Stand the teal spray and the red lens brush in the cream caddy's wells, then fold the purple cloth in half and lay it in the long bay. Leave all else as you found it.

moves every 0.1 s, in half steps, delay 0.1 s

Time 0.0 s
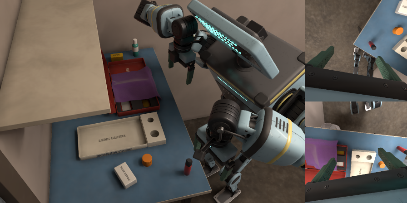C546 R525672455500600500555500416110e491638521 L541674356500600499446500584110e613638334

hold
L504508498500498500500
L511518493500496500500
L522536486500492500500
L532554479500486500500
L546566481500484500500
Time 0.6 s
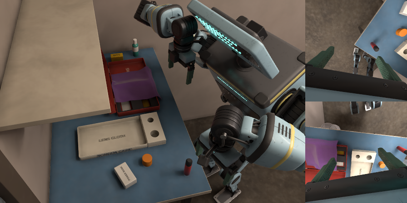C546 R525672456500600500555500416110e491638521 L545679354500600499442500582110e616640332

L560568484500484500500
L570558490500488500500e568532481
L571544496500490500500e570524488
L562530503e557526490
L544518505502496498500e539530490
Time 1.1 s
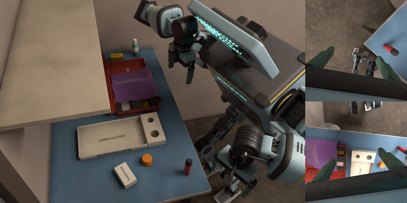C546 R525672455500600500555500416110e491638521 L561694351499600499433500574110e633649326

L526510503e519522494
Le506512497
hold
hold
hold
B501501497
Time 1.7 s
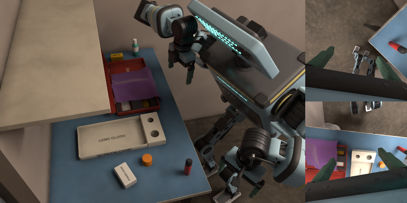C546 R525672455500600500555500416110e491638521 L566696352500600500432500573110e638654325

B504504488
B508508475
B513512463
B517516452
B520518442
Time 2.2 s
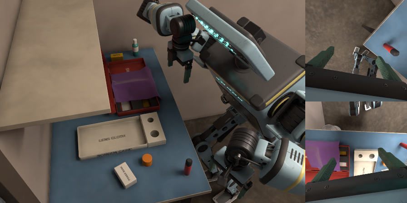C546 R523672458500600500547500412110e494638525 L555696351500600500438500579110e627654320

B522520434
B524522429
B526524425
B527524422
B527524423
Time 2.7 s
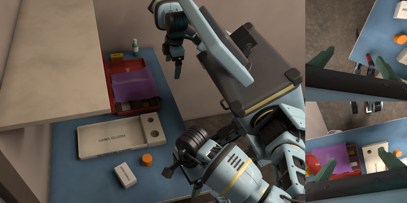C546 R517672466500600500520500402110e510638540 L517696355500600500463500593110e574654304

B526523425
L500500502500500502500 B524522429
B522520435
B519518443
B516515452
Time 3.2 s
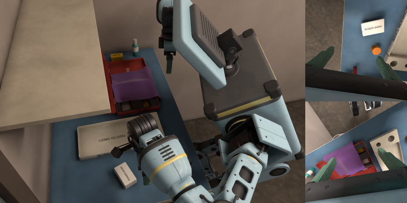C546 R514672474500600500497500400110e523638548 L489696366500600500486500599110e536654303

B512511464
L502498500 B508507476
B504504488
hold
hold
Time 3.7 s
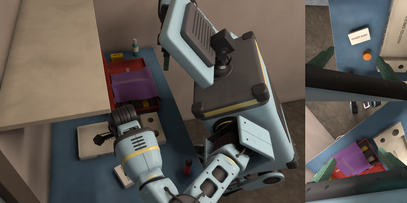C546 R514672478500600500487500401110e531638551 L477696373500600500496500600110e514654306

hold
hold
hold
R494508503500506496495
R485518508499512494484
R472532515497520488500
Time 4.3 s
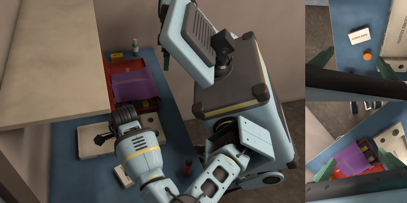C546 R513673479502600500484500401098e530639551 L478696373499600500496500600110e515654306

R464542520498526484488
R459550524498530482500
R459552524496532481490
R459554528498532482500e498532514
R460556532500534482500
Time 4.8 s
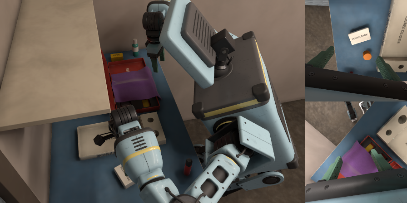C546 R504684484516599496462502407072e528647554 L477696373499600500496500600110e514654306

R462560536504534484500
R463564540506534485500
R467564545506534487500
R468566549508536487500
R470566555511534489500e505524511
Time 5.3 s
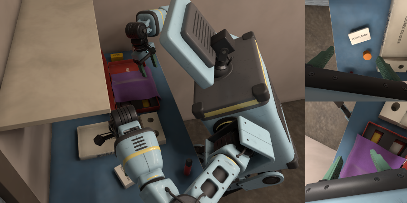C546 R494700494529595491436512424072e528657557 L477696373499600500496500600110e514654306

R473566559515534490500e507520511
R475562566517534492500e507522511
R476560570517534494500e513518513
R478552576520532498500
R479542580522532500500
